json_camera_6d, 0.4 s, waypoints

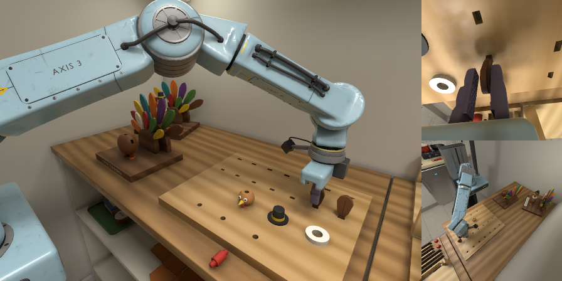R 241 118 509, 2 93 37, 66 -29 69, 18. Base. Camera 363, -1 -93 -38
{"arm": {"position": [0.241, 0.118, 0.509], "rotation": [-0.751, -0.235, 0.618, 0.661, -0.289, 0.693], "gripper": 0.018}, "base": [0.000, 0.000, 0.000]}

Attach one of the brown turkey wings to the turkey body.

{"arm": {"position": [0.241, 0.124, 0.511], "rotation": [-0.750, -0.231, 0.620, 0.661, -0.293, 0.691], "gripper": 0.000}, "base": [0.000, 0.001, 0.000]}
